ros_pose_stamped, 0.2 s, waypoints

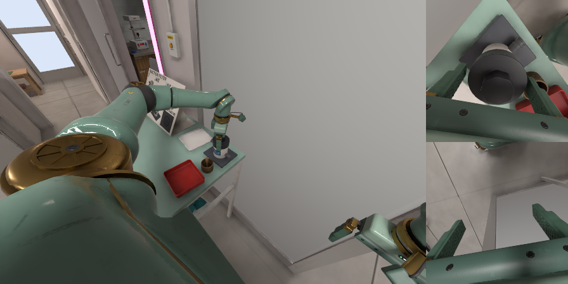R 395 -115 166, 0 0 -100, 0 100 0, 110. L 475 428 100, 0 0 -100, -81 -59 0, 95. Base. Head 49 43. Camera 104 63 580, 48 55 -68, 75 -66 0
right_pose: {position: {x: 0.3955, y: -0.1146, z: 0.1662}, orientation: {x: 0.000, y: -1.000, z: 0.000, w: 0.001}}
right_gripper: {position: 0.1100}
left_pose: {position: {x: 0.4754, y: 0.4285, z: 0.0998}, orientation: {x: -0.891, y: 0.455, z: 0.002, w: 0.001}}
left_gripper: {position: 0.0945}
base: {forward: 0.0000, left: 0.0000, turn_left: 0.000}
head: {pan: 0.851, tilt: 0.752}

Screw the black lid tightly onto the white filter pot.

right_pose: {position: {x: 0.3954, y: -0.1148, z: 0.1664}, orientation: {x: 0.000, y: -1.000, z: 0.000, w: 0.000}}
left_pose: {position: {x: 0.4755, y: 0.4281, z: 0.0991}, orientation: {x: -0.973, y: 0.230, z: -0.003, w: 0.003}}
base: {forward: 0.0002, left: 0.0000, turn_left: 0.000}
